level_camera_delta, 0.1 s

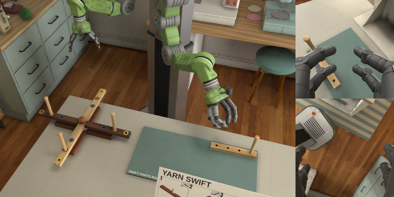R -344 926 1312, -1 100 -6, -99 -2 -17, 126, tips 18 -74 147, 18 74 147, -18 74 147, -18 -74 147. L 302 914 769, 37 70 -61, -80 -9 -59, 29, tips 18 22 147, 18 -22 147, -18 -23 147, -18 22 147. Base. Camera 1991, -1 71 71, 100 1 0

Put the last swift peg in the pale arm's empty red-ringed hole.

R500500500 L559525513499486490499t500500500i500500500m500499500r500500500
